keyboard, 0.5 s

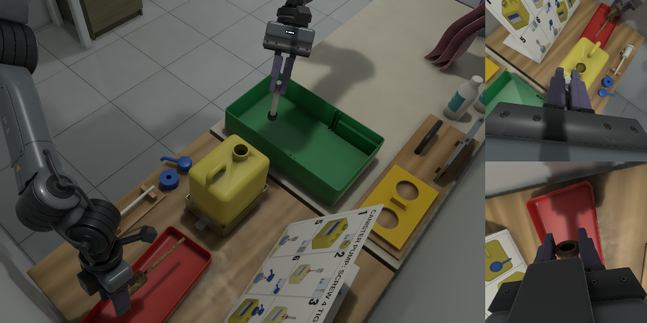R -192 791 220, 3 96 -29, -75 21 63, 37. L 112 570 591, -16 70 -69, -97 0 22, 10. Base. Camera 887, 6 82 58, 100 -7 0

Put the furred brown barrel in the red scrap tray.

R> f25 w2 x37 L> x10
